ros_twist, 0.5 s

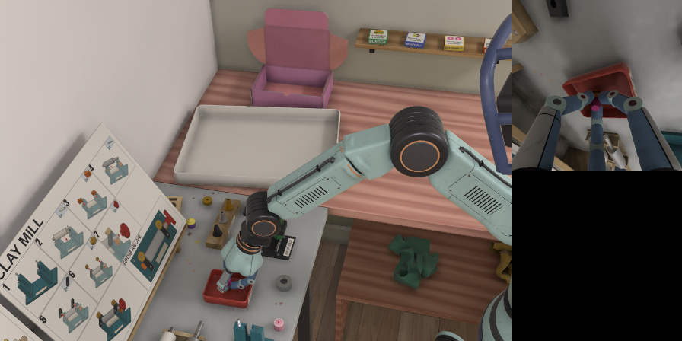R 569 272 31, 35 15 -93, -77 61 -19, 8, tips 0 -12 146, 8 5 145, -11 7 146. Base. Camera -33 1001 1196, 42 -62 -66, -86 -51 -7

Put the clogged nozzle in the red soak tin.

twist: {linear: {x: 0.000, y: 0.000, z: 0.000}, angular: {x: 0.00, y: 0.00, z: 0.00}}
gripper: {position: 0.011}
thumb: {thumb_x: 0.002, thumb_y: -0.062, thumb_z: 0.039}
index: {index_x: 0.068, index_y: 0.039, index_z: 0.060}
middle: {middle_x: -0.075, middle_y: 0.049, middle_z: 0.067}
cmd_vel: {linear: {x: 0.000, y: 0.000}, angular: {z: 0.000}}
